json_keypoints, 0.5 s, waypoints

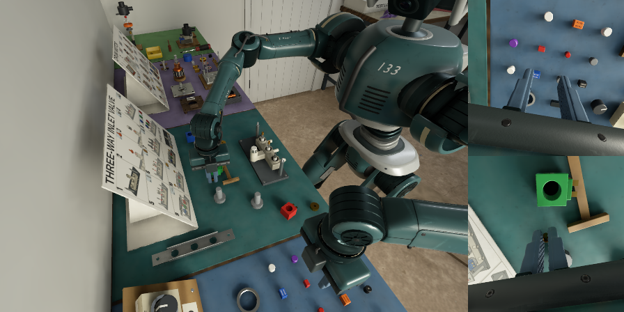R 553 -36 33, 0 0 -100, -99 13 0, 8. L 441 340 132, 0 0 -100, 1 100 0, 34. Base. Camera 636 442 617, -22 -67 -71, -94 34 -3
{"right": {"points": [553.1, -36.2, 153.2, 567.1, -37.8, 33.2, 539.5, -34.3, 33.2]}, "left": {"points": [440.6, 340.7, 252.0, 440.7, 367.3, 132.0, 440.3, 313.6, 132.1]}, "base": [0.0, 0.0, 0.000]}

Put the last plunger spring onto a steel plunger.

{"right": {"points": [398.8, -34.0, 201.3, 411.5, -30.4, 81.3, 385.9, -38.4, 81.4]}, "left": {"points": [440.5, 340.6, 252.1, 440.7, 367.3, 132.0, 440.2, 313.5, 132.1]}}
